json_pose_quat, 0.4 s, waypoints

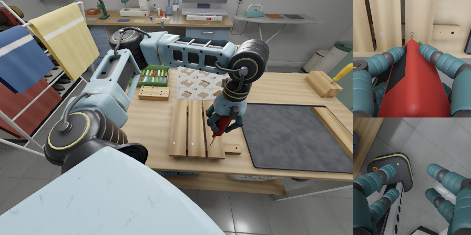R 387 -320 151, 1 1 -100, -20 -98 -1, 35, tips 18 -26 131, 19 26 131, -19 26 131, -19 -26 131. L 382 131 199, 0 -1 -100, 69 -73 1, 15, tips 22 15 128, 19 -16 129, -19 -15 129, -19 18 130. Base. Head 46 52. Camera 102 52 554, 43 45 -78, 72 -69 0
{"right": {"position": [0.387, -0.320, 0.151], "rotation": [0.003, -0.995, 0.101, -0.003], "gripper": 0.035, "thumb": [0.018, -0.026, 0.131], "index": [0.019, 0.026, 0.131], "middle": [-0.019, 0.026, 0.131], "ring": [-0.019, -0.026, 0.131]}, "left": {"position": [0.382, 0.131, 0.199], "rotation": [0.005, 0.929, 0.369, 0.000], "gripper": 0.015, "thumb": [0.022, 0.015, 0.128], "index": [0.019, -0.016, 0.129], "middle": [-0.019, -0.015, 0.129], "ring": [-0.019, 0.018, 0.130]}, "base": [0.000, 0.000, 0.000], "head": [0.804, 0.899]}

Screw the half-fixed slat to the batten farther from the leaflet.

{"right": {"position": [0.388, -0.320, 0.151], "rotation": [0.002, -0.995, 0.101, -0.002], "ring": [-0.019, -0.026, 0.132]}, "left": {"position": [0.382, 0.131, 0.186], "rotation": [0.004, 0.932, 0.363, -0.004], "gripper": 0.001, "thumb": [0.018, -0.015, 0.110], "index": [0.019, 0.028, 0.096], "middle": [-0.019, 0.027, 0.097], "ring": [-0.019, -0.028, 0.094]}, "head": [0.802, 0.899]}
